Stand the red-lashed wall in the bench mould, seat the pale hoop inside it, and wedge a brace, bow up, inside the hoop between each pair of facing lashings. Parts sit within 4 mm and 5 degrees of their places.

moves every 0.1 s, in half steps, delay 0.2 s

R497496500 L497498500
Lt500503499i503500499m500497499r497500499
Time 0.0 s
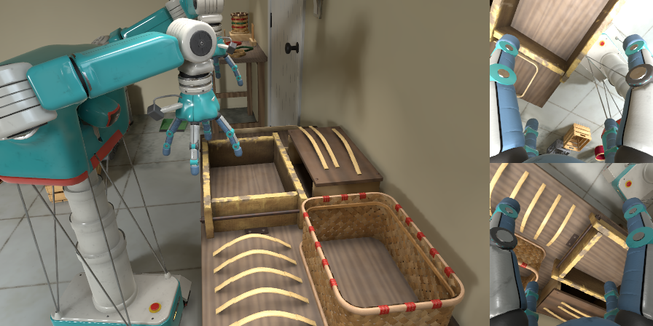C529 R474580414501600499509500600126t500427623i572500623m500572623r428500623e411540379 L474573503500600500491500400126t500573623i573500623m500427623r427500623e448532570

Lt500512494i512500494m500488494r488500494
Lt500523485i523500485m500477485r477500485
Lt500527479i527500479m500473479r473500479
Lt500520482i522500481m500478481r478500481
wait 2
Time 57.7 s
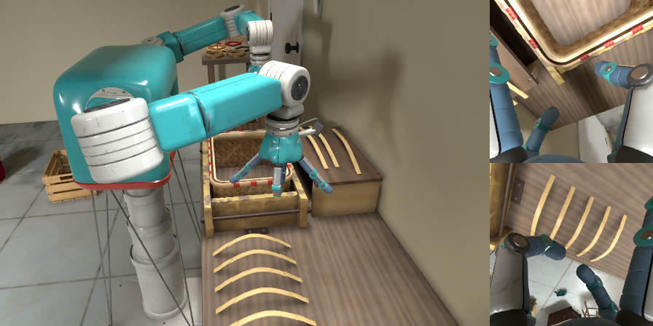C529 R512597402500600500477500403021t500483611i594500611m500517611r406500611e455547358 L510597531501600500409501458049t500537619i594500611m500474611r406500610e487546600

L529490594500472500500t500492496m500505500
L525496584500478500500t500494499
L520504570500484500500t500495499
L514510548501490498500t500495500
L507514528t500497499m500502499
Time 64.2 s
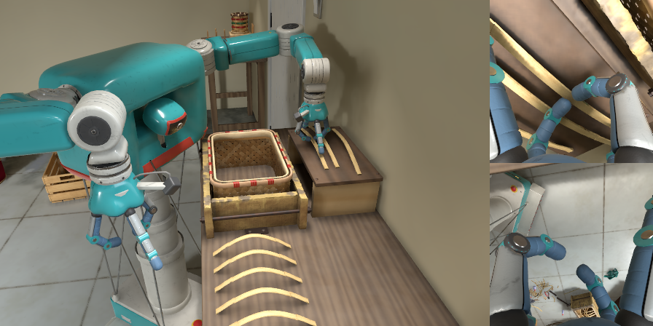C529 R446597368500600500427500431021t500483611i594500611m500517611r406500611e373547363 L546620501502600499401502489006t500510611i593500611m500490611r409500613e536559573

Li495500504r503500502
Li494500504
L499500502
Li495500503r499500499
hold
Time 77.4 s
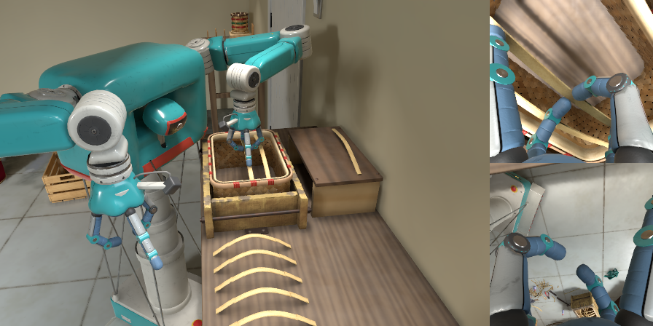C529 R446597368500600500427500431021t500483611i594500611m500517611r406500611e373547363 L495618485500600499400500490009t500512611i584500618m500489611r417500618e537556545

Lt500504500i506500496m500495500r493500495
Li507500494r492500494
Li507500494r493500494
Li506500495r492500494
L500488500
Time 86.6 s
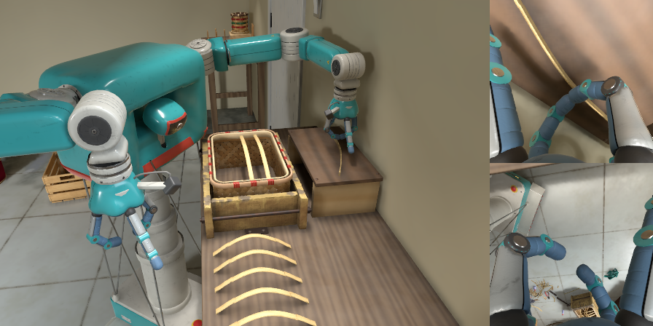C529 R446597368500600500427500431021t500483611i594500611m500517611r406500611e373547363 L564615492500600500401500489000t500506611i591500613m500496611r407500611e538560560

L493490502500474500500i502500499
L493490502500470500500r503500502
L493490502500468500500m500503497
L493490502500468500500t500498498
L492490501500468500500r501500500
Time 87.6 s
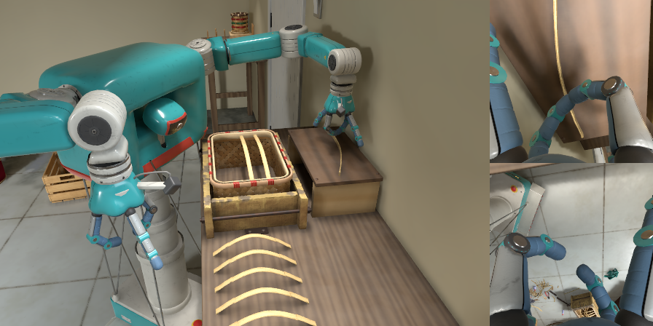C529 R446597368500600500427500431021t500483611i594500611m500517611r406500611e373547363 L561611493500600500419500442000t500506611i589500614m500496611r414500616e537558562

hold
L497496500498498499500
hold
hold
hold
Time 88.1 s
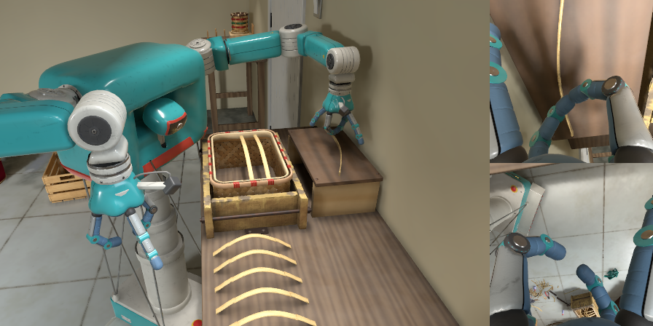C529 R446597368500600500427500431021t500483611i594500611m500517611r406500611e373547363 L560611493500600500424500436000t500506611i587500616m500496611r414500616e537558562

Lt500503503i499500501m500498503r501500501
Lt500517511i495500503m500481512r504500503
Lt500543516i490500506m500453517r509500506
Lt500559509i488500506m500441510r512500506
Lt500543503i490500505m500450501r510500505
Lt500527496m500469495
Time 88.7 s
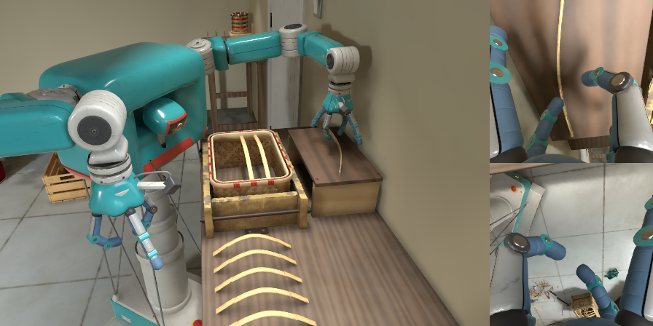C529 R446597368500600500427500431021t500483611i594500611m500517611r406500611e373547363 L560611493500600500423500436074t500545627i579500621m500457628r421500621e537558562

Lt500512497
Lt500506498m500495498
Lt500500499i498500500m500500499r502500500
L504498501t500490500i490500500m500510500r510500500
L510498503t500488500i489500500m500511500r512500500
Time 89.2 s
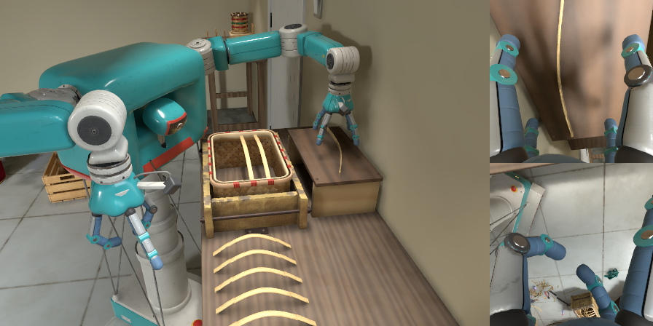C529 R446597368500600500427500431021t500483611i594500611m500517611r406500611e373547363 L560611493500600500423500436126t500572624i572500623m500428623r428500623e537558562

L513498502t500489499i489500499m500511499r511500499
L516496502t500493499i490500499m500510499r510500499
L515496504t500495500i489500500m500511500r511500500
L513498502t500495500i488500500m500512500r512500500
L507498500t500495500i488500500m500512500r512500500
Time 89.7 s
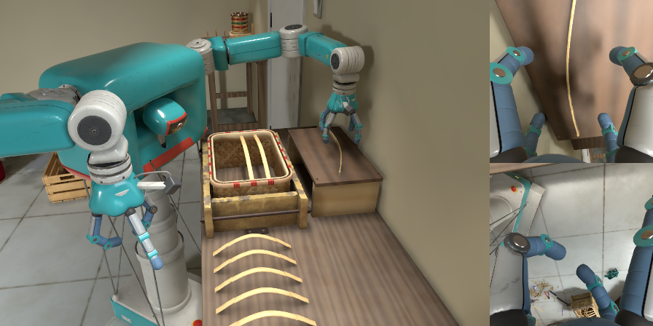C529 R446597368500600500427500431021t500483611i594500611m500517611r406500611e373547363 L564611493500600500423500436098t500557623i555500623m500445623r445500623e537558561

Lt500493500i488500500m500512500r512500500
L499496502t500492500i488500500m500512500r512500500
Lt500491500i488500500m500512500r512500500
Lt500491500i488500500m500512500r512500500
Lt500490500i488500500m500512500r512500500
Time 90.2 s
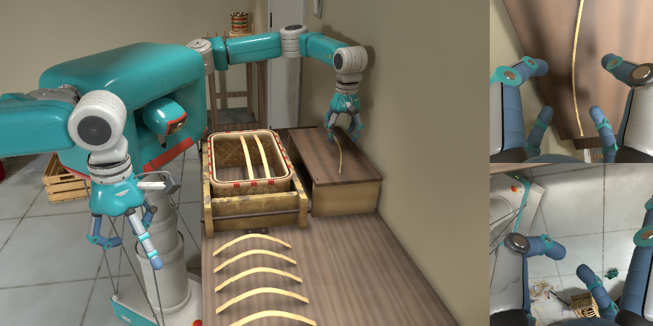C529 R446597368500600500427500431021t500483611i594500611m500517611r406500611e373547363 L566611493500600500423500436071t500547623i538500623m500462623r463500623e538558561

Lt500488500i488500500m500512500r512500500
Lt500488500i489500500m500511500r511500500
Lt500487500i494500500m500506500r505500500
Lt500487500i495500500m500504500r504500500
Lt500497499i494500498m500506498r506500498
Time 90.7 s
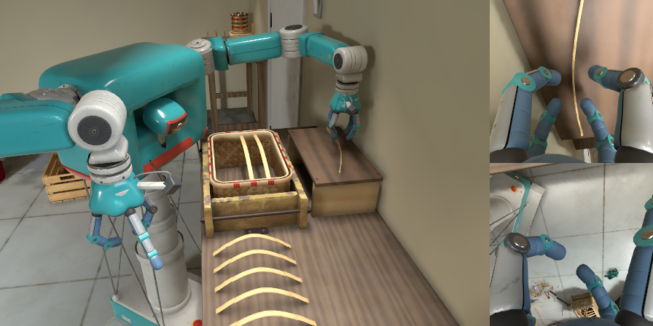C529 R446597368500600500427500431021t500483611i594500611m500517611r406500611e373547363 L566611493500600500423500436038t500529624i522500623m500478624r478500623e538558561

Lt500496497i490500496m500510496r511500496
Lt500498499i498500499m500502499r502500499
L500500500t500494499i496500499m500504499r503500499
L497510498t500494499i496500499m500504499r503500499
L495522496500502500500
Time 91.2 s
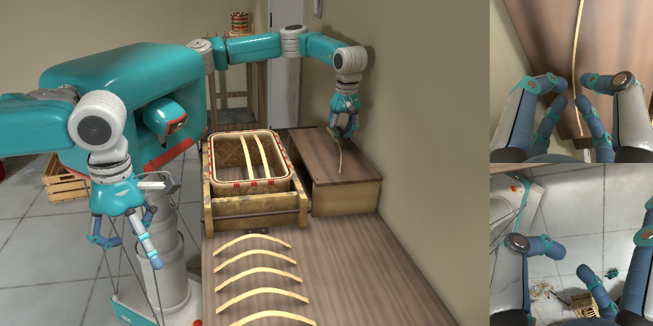C529 R446597368500600500427500431021t500483611i594500611m500517611r406500611e373547363 L566611493500600500423500436023t500521622i515500621m500484621r484500621e538558561

L495530494t500502501i504500501m500496501r497500501
L496532495500502500500i507500503m500493503r493500503
L497526498t500502502
L497518500
L499508502m500498500
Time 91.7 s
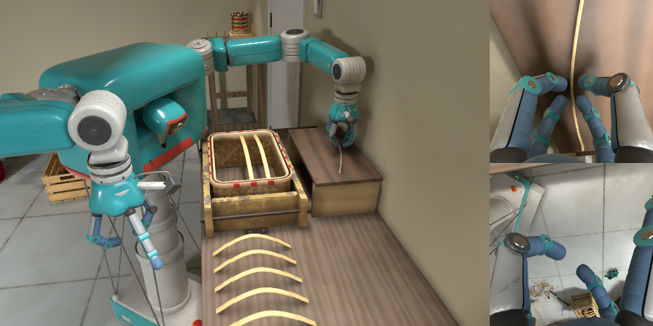C529 R446597368500600500427500431021t500483611i594500611m500517611r406500611e373547363 L565619492500600500423500437024t500520622i518500623m500482623r482500623e538562560

Li501500500
hold
L497498500
hold
L499500502
hold
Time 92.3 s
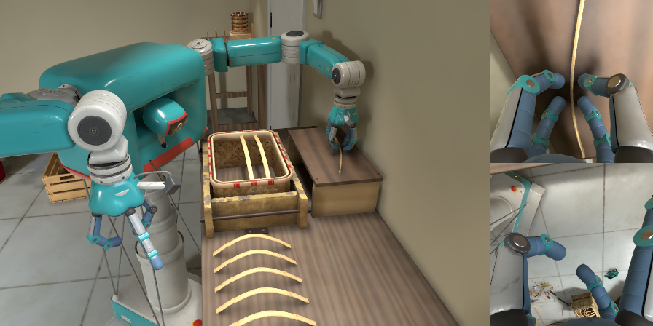C529 R446597368500600500427500431021t500483611i594500611m500517611r406500611e373547363 L565620492500600500423500437025t500519623i519500623m500480623r480500623e538563560

L499502502
hold
L499498502
hold
hold
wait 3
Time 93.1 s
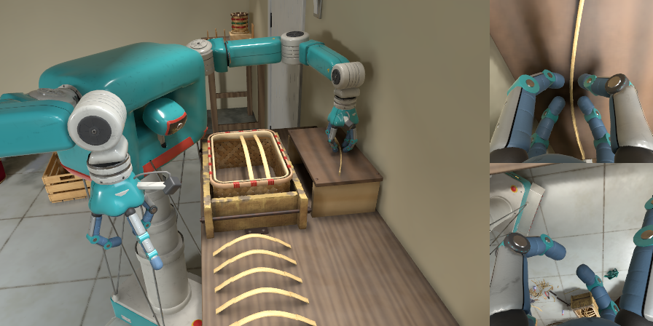C529 R446597368500600500427500431021t500483611i594500611m500517611r406500611e373547363 L565621492500600500423500437026t500519623i519500623m500480623r480500623e538563560

L498496499
L498494499t500496500i496500500m500504500r504500500
Lt500495500i495500500r505500500
Lt500495500i495500500m500505500r506500500
Lt500495500i495500500m500505500r506500500
Lt500495500i495500500m500505500r506500500
Lt500495500i494500500m500505500r506500500
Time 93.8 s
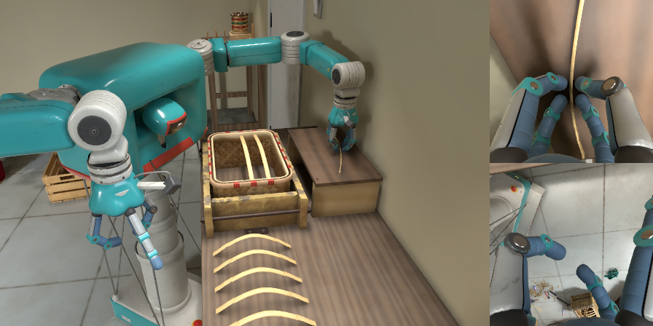C529 R446597368500600500427500431021t500483611i594500611m500517611r406500611e373547363 L565620492500600500423500437015t500514623i515500623m500485623r486500624e538563560

Lt500495500i494500500m500505500r506500500
Lt500495500i494500500m500505500r506500500
Lt500500499i499500499r502500499
Lt500496498i493500496m500506497r507500496
Lt500494496i489500493m500509494r510500493
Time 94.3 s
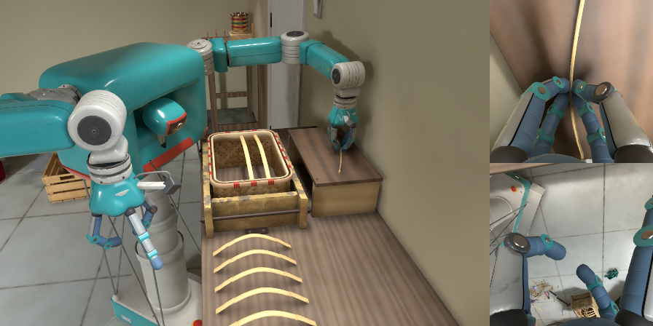C529 R446597368500600500427500431021t500483611i594500611m500517611r406500611e373547363 L565620492500600500423500437006t500509624i510500625m500490624r491500625e538563560

Li490500494r510500494
Li491500495r509500495
Lm500507496
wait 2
L499480502
L497462500
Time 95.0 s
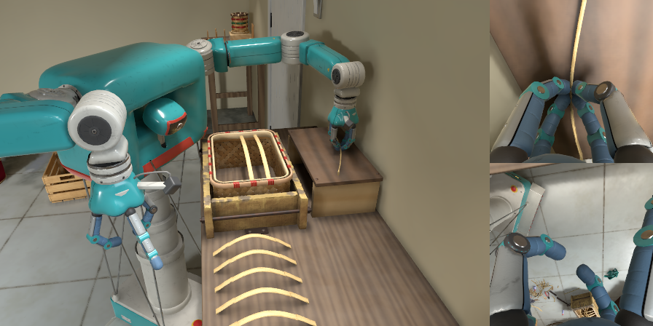C529 R446597368500600500427500431021t500483611i594500611m500517611r406500611e373547363 L565620492500600500423500437004t500508623i509500623m500491623r492500623e538563560

L490440503500494500500
L484430505502484501500
L473440510500474500500
L463462512500470497500
L473484510501478486500
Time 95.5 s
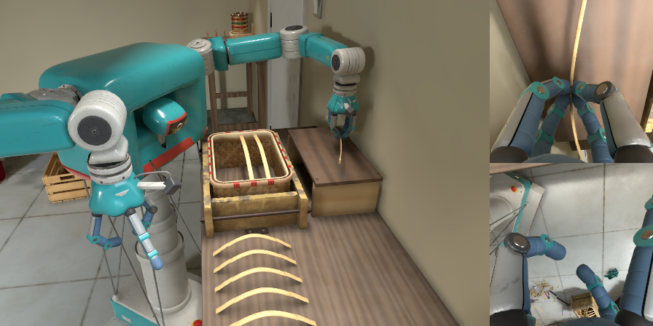C529 R446597368500600500427500431021t500483611i594500611m500517611r406500611e373547363 L561607493500600500430500428004t500508623i509500623m500491623r492500623e537556562

L486498505503492472500
L494504501504498465500
L496502499503500462500
L494502501505500464500
L496502499505500464500
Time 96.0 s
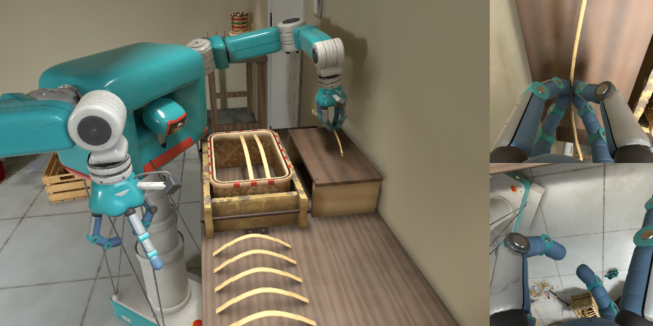C529 R446597368500600500427500431021t500483611i594500611m500517611r406500611e373547363 L558606494521598502439515422004t500508623i509500623m500491623r492500623e536553565

L496504499503502462500
L496504499503502462500
L496502502505500464500
L496502502505500464500
L496504499505500464500
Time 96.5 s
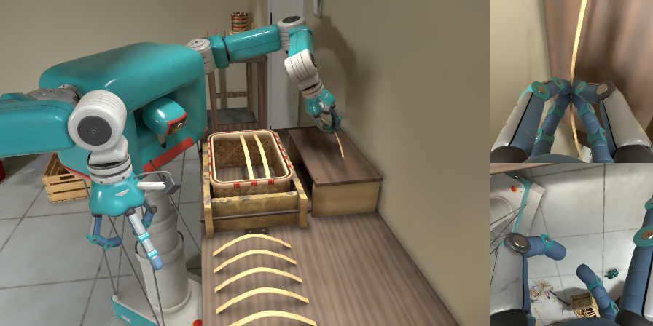C529 R446597368500600500427500431021t500483611i594500611m500517611r406500611e373547363 L558607494554584506449539423004t500508623i509500623m500491623r492500623e537552562

L496504499502500464500
L496502499502500464500
L496504502505500464500e499496462
L497506500505500464500t500494497i492501496r509501495e496486455
L497504500504500465500i492501496r509501495e495486454
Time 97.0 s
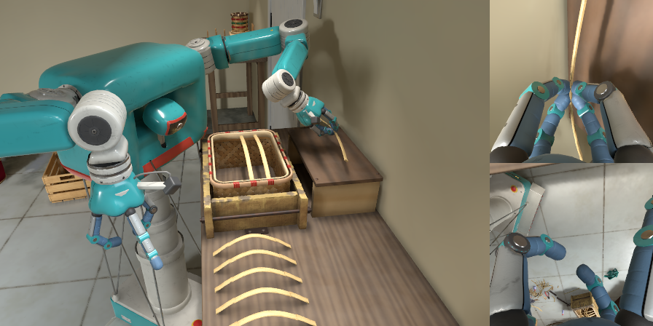C529 R446597368500600500427500431021t500483611i594500611m500517611r406500611e373547363 L558608494579560509465556425004t500508623i509500623m500491623r492500623e537554554

L497506500503500472500i492501496r509501495e494490455
L497508500503500480500i492501496r508501496e493490460
L499518502501500488500i492501496r508501496e494494468
L499528502501500496500i492501496r509501496e494502471
L499530502i492501496r509501496e495504474
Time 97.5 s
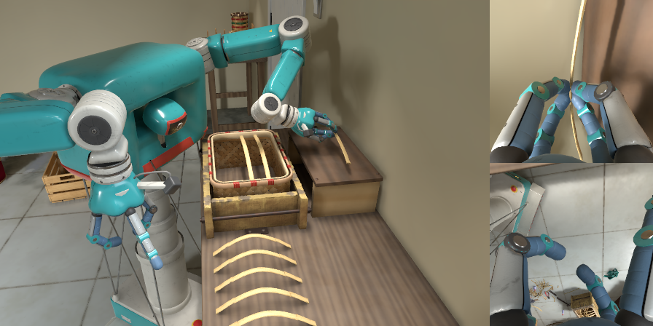C529 R446597368500600500427500431021t500483611i594500611m500517611r406500611e373547363 L558610494592537510482566427004t500508623i509500623m500491623r492500623e535551543

L497524500i492501496r509501495e496502479
L497512500i492501496r509501495
Li492501496r509501495
Li492501496r508501495
L499498502i492501496r508501495
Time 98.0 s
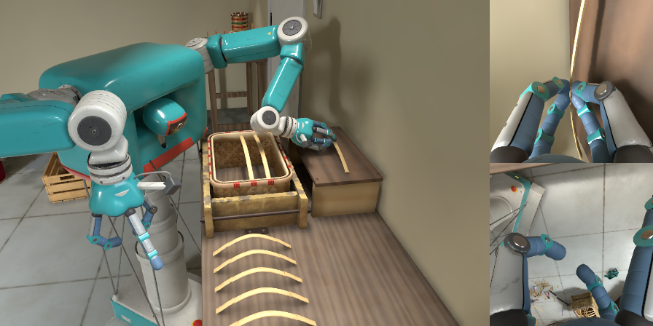C529 R446597368500600500427500431021t500483611i594500611m500517611r406500611e373547363 L558616494593536510482566427004t500508623i509500623m500491623r492500623e535551539

Li492501496r508501496
L499500502i492501496r509501496e498498493
L499502502i492501496r509501496e496494489
L500502500i492501496r509501496e494492485
L500502500i492501496r509501495e496494489
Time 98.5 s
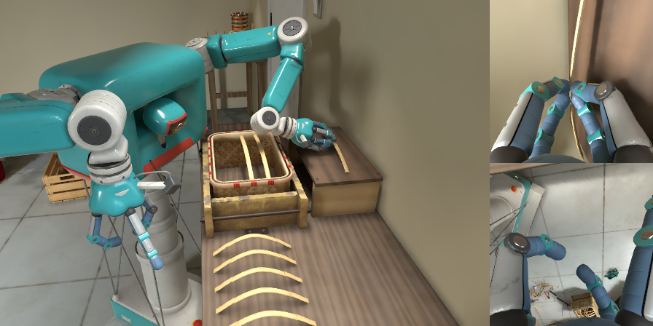C529 R446597368500600500427500431021t500483611i594500611m500517611r406500611e373547363 L558617494593536510482566427004t500508623i509500623m500491623r492500623e534551538

L499500502i492501496r509501495e496496492
L499502502i492501496r509501495
L499504502i492502496r509501495
L499496502500500500500i491501496r508501496
Li491501496r508501496
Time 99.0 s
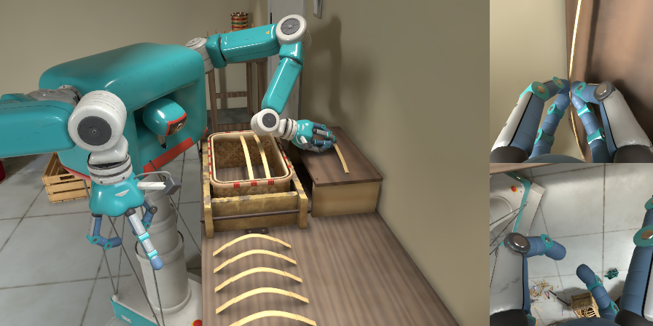C529 R446597368500600500427500431021t500483611i594500611m500517611r406500611e373547363 L559618494593536510482566427003t500508623i509500623m500491623r492500623e534550536

Li491501496r508501496
Li491501496r509501495
Li491502496r509501495
Li491502496r509502495
L497500500i491502495r509502495
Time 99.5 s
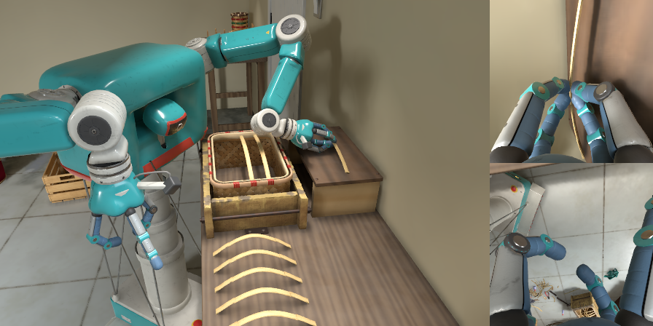C529 R446597368500600500427500431021t500483611i594500611m500517611r406500611e373547363 L558618494593536510482566427003t500508623i509500624m500491623r492500623e533549536

L497502500i491502495r509502495
Li491502495r509502495
L499498502i491502495m501507497r509502495
Li491502496m501507497r509502496
Li491502496m501507497r509502496
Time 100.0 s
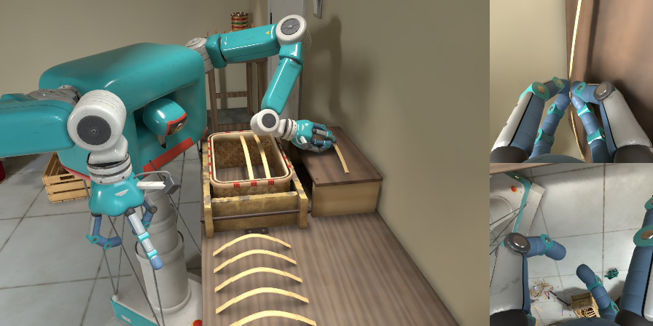C529 R446597368500600500427500431021t500483611i594500611m500517611r406500611e373547363 L558618494593536510483566427003t500508623i509500623m500491623r492500623e534550536

Li491502495m501507496r509502495
Li491502495m501507496r509502495
Li491502495m501507496r509502495
Lt500495498i493501497m501505498r507501496
L497498500t500496498i494501497m501504498r506501497
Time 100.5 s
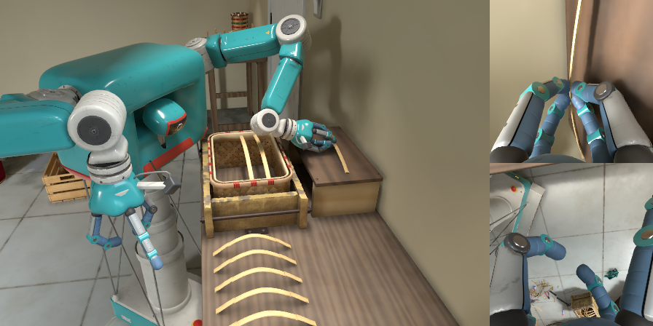C529 R446597368500600500427500431021t500483611i594500611m500517611r406500611e373547363 L558618494593536510483566427003t500508623i509500623m500491623r492500624e534549536

L494498501t500497498i494501497m501503498r505501497
L493498500i495501497m501503498r505501497
L493498500i495501497m501502499r505501497
L493498500i495501498r505501498e496498489
L494498501t500498499i497501499m500501500r503501499e494492488
Lt500499500i499500500r501500500
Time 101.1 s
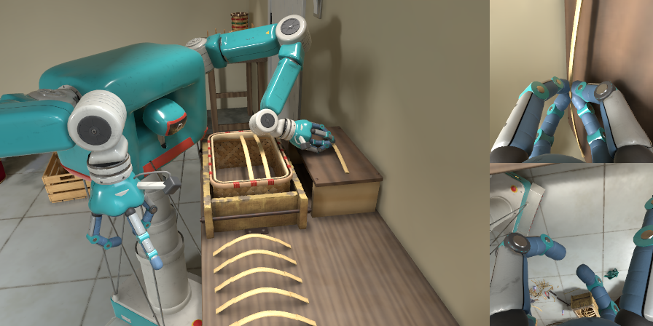C529 R446597368500600500427500431021t500483611i594500611m500517611r406500611e373547363 L557618494593536511483566427004t500508623i510500623m500490623r492500624e533549535

L497496500t500501500i501500500m500499500r499500500
Lt500503500i502500500m500497500r497500500
Lt500504499i504500499m500496499r496500499
Lt500505500i505500500m500495500r494500500
Lr495500499
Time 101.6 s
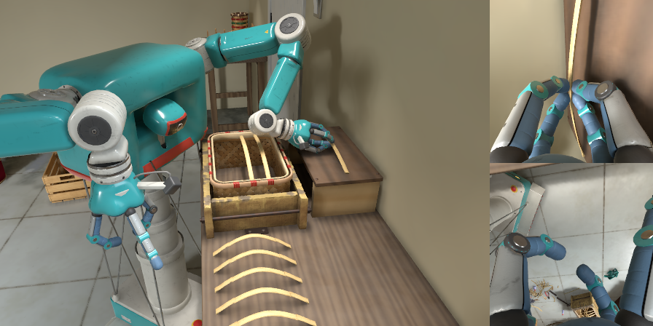C529 R446597368500600500427500431021t500483611i594500611m500517611r406500611e373547363 L557618494593536510482566427009t500511623i512500624m500488623r489500624e533548534

Li502500500m500498501r497500500
hold
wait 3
L493498500
L487498500
L486496499e496498489
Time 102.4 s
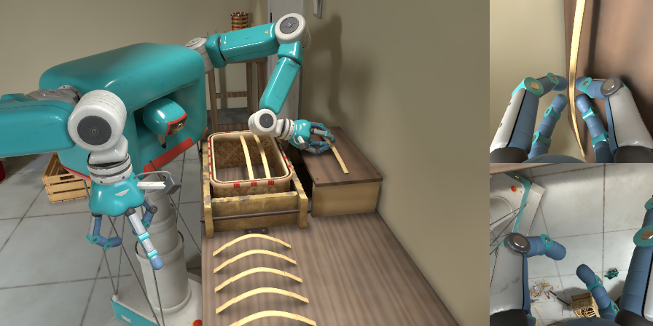C529 R446597368500600500427500431021t500483611i594500611m500517611r406500611e373547363 L557618494593536511483566427017t500515623i515500623m500484623r485500623e533548534

L486496499e492492484
L483496500e490488480
L481494498e488488479
L481488498
L480484500
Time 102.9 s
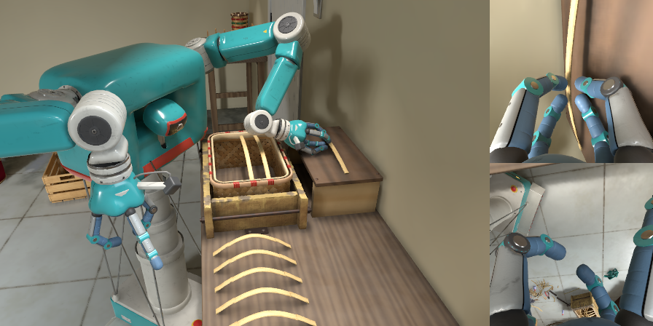C529 R446597368500600500427500431021t500483611i594500611m500517611r406500611e373547363 L553617493593536510482566427017t500515623i515500623m500484623r485500623e531546530

L478468499499500502500e488470493
L478456499499500504500e479448494
L486460499498498513500e486450515
L494474501496498525500
L500480500496500532500
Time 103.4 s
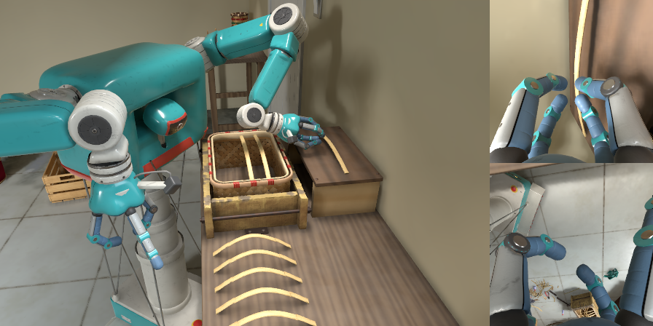C529 R446597368500600500427500431021t500483611i594500611m500517611r406500611e373547363 L547610493592539510481565427017t500515623i515500623m500484623r485500623e527537530

L500480500496500535500
L497478500496500535500e507486563
L499480502496500535500e509494562
L500482503496500535500
L502480501496500535500
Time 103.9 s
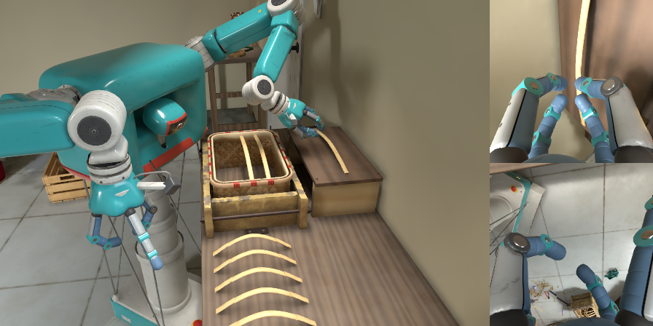C529 R446597368500600500427500431021t500483611i594500611m500517611r406500611e373547363 L546606493575565509462554425017t500515623i515500623m500484623r485500623e529531546

L500480500496500535500
L499480502496500535500
L499482502496500535500
L502480501496500535500
L502480501496500535500
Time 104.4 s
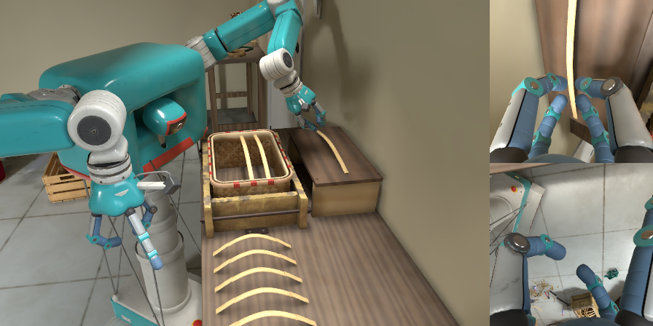C529 R446597368500600500427500431021t500483611i594500611m500517611r406500611e373547363 L546602493550587506447536423017t500515623i515500623m500484623r485500623e529530558

L499482502496500535500
L499482502498498533500
L502482501496498532500
L502484501496500529500
L499486502496500525500
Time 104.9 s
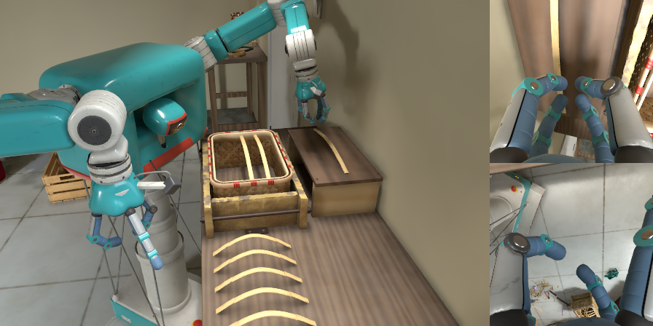C529 R446597368500600500427500431021t500483611i594500611m500517611r406500611e373547363 L545598493519598503439514422017t500515623i515500623m500484623r485500623e530533563

L499490502498500519500
L500492500499500512500
L499496502500500507500
hold
hold
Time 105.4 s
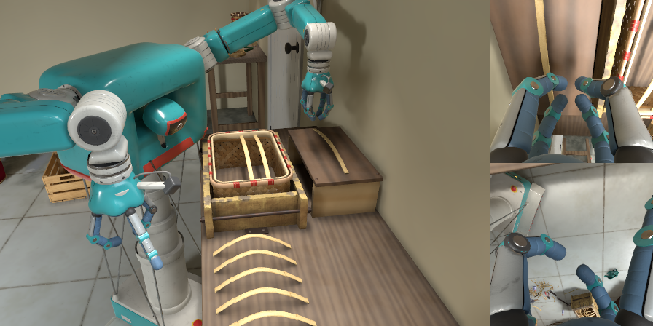C529 R446597368500600500427500431021t500483611i594500611m500517611r406500611e373547363 L545595493500600500438500422017t500515623i515500623m500484623r485500623e531535564

hold
Lt500503501i504500502m500497501r496500501
Lt500517505i523500506m500484505r478500505
Lt500536505i553500501m500463505r447500501
Lt500548500i567500489m500451500r433500490
Lt500542495i559500480m500458495r440500480
Lt500524494m500474494
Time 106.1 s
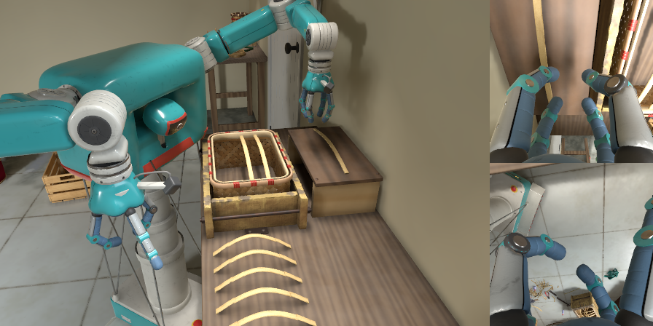C529 R446597368500600500427500431021t500483611i594500611m500517611r406500611e373547363 L545595493500600500438500422064t500540629i548500629m500462629r452500629e531535564

Lr484500489
Lt500503499i507500494r494500495
hold
L500494500500502500500t500490500m500507499
L500490500500508500500t500488500m500511500r499500499
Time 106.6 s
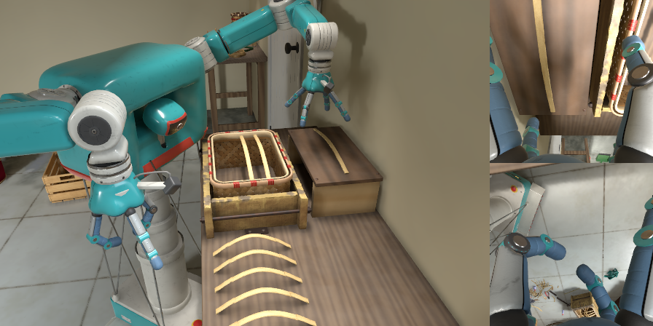C529 R446597368500600500427500431021t500483611i594500611m500517611r406500611e373547363 L545595493500600500438500422126t500573623i595500609m500428624r405500610e531535564

L500488500500514500500t500489499m500511499
L499488502500520500500t500492499m500510499
L502490501500526500500t500493500m500511500
L503494502500530500500t500494500m500512500
L504498501500532500500t500495500m500512500e500500497
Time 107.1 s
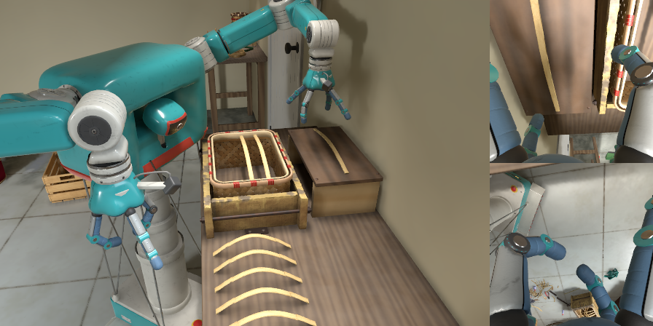C529 R446597368500600500427500431021t500483611i594500611m500517611r406500611e373547363 L546593493500600500428500430102t500558623i596500608m500443623r404500609e531535564

L504502501498534499500t500494500m500512498
L504508501498534499500t500493500m500512494
L506516502500534500500t500492500m500512490
L504522501500534500500t500492499m500512490
L503528500500534500500t500492497m500511494
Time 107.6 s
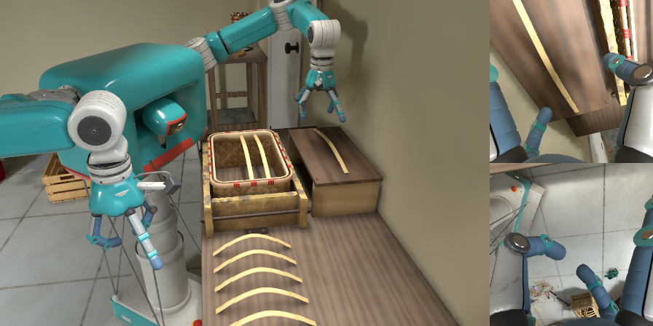C529 R446597368500600500427500431021t500483611i594500611m500517611r406500611e373547363 L547595493500600500410500456073t500548623i596500608m500461620r404500608e532537564

L502532501500530500500t500491493m500511497
L503534502500526500500t500489490m500510499
L502532501500522500500t500489491m500506499
L499526502500514500500t500491495m500506500
L498516503500508500500t500493498m500505500
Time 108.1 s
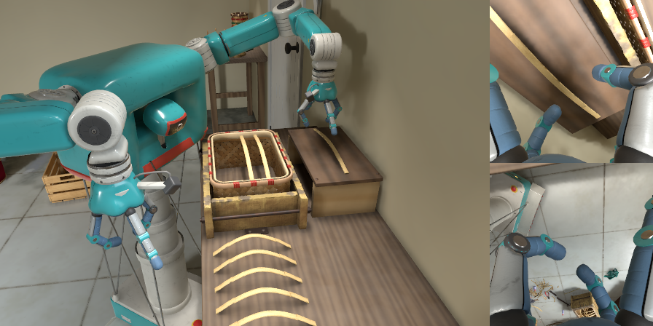C529 R446597368500600500427500431021t500483611i594500611m500517611r406500611e373547363 L549604493500600500401500483042t500533615i596500608m500477611r404500608e534542563

Lt500494499
Lt500495500
Lt500493500
hold
Lt500500499
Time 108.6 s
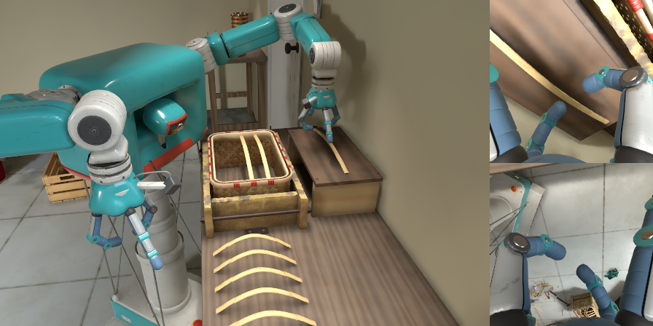C529 R446597368500600500427500431021t500483611i594500611m500517611r406500611e373547363 L548607493500600500401500488026t500522611i596500608m500483611r404500608e534543564

L500498500t500500499i498500502m500502499r502500502
L512506501t500498500i500500501m500499500r499500500
L523518502m500499500
L536530505m500499500
L544536505
